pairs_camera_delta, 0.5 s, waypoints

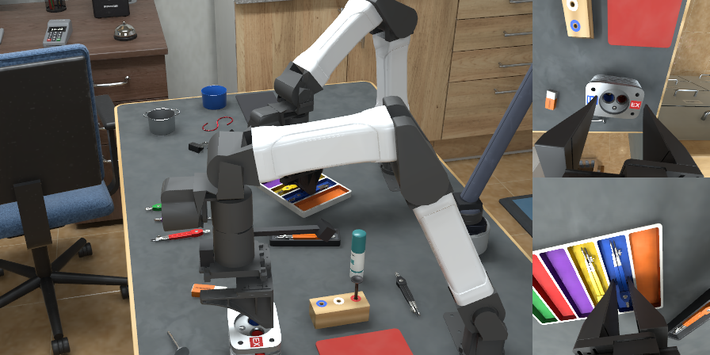R 93 23 1546, 1 87 50, 61 39 -69, 21. L 2 188 1059, 3 88 48, 6 48 -88, 75. Camera 815, -1 -87 -50

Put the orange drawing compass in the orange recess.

R: position x=+0 y=-9 z=-34 rotation rx=+0.0 ry=+4.6 rz=+2.9 | L: position x=+0 y=+0 z=+0
